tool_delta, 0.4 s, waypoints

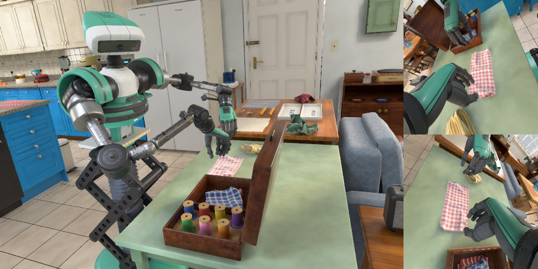R 16 445 1064, -5 100 0, 69 4 73, 25, tips 15 27 124, 21 67 126, 4 67 125, -13 67 122, -28 70 109. L 72 442 1275, -4 100 2, -5 -3 100, 25, tips 15 -26 124, 21 -67 126, 4 -67 125, -13 -67 121, -28 -69 109. Base. Camera 564, -3 32 95, 100 9 0

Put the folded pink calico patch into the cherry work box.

R485512497498495476499t500500500i500501501m500500500r500500500l500500500 L492489498502496528501t500500500i500500500m500500500r500500500 B500500500
